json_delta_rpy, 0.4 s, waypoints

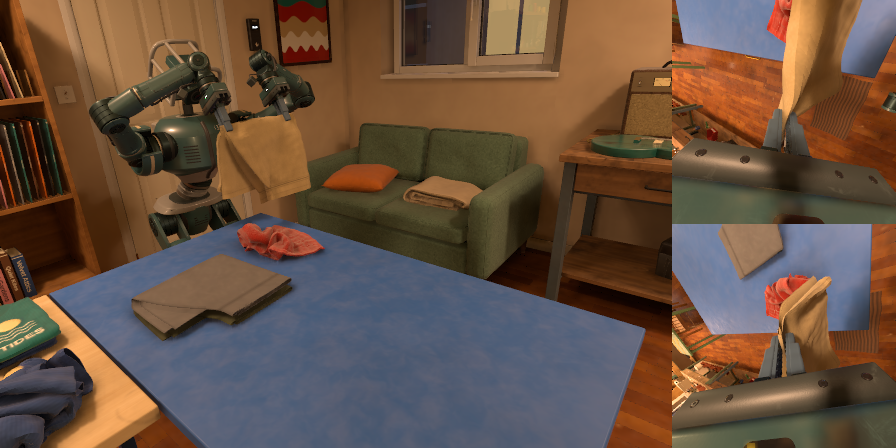R 496 -109 1119, 50 0 -87, -87 0 -50, 7. L 496 112 1118, 51 0 -86, -86 1 -51, 7. Base. Camera 1648 -766 1311, -68 63 -37, 70 71 -6

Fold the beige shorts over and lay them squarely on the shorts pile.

{"right": {"position": {"x": 0.1, "y": -0.8, "z": 0.5}, "rotation": {"roll": -0.1, "pitch": 0.0, "yaw": 0.0}}, "left": {"position": {"x": -0.1, "y": 0.0, "z": 0.5}, "rotation": {"roll": 0.0, "pitch": 0.0, "yaw": 0.2}, "grip": 0.04}, "base": {"forward": 5.8, "left": -45.2, "turn_left": 0.5}}
